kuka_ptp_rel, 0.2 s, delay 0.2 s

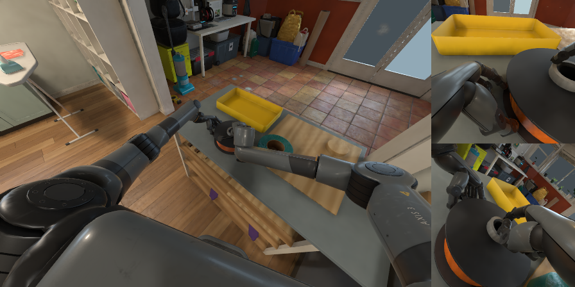R joints 66 26 -90 86 16 -56 90, 622 90 876, 20 4 -98, 95 24 21, 0, tips 35 77 95, 30 111 120, 6 40 64, -13 38 59. L joints 43 31 -25 47 88 -55 -10, 688 208 815, -20 -60 -77, -97 23 7, 39, tips 17 -9 123, 27 -84 125, 6 -44 75, -13 -40 67. Torso joints 688. Base. Camera 118 26 1437, 59 20 -78, 32 -95 0

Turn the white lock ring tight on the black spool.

R: PTP_REL {A1 -0.73, A2 2.01, A3 -0.87, A4 5.00, A5 -1.85, A6 -2.67, A7 2.01}
L: PTP_REL {A1 -0.02, A2 0.04, A3 0.10, A4 -0.12, A5 0.13, A6 -0.08, A7 -0.21}
L: GRIP(24.0)
